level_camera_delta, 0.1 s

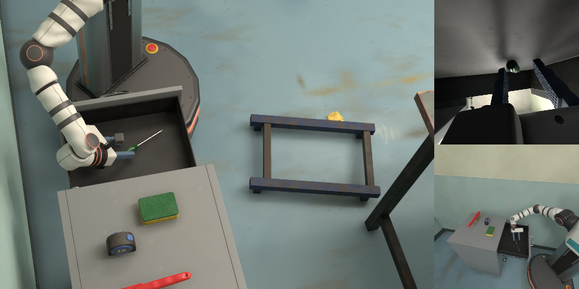R -80 1811 944, 67 63 38, -57 12 81, 47. Camera 1834, 8 87 48, 100 -10 0

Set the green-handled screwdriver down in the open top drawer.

R502500498500500500500
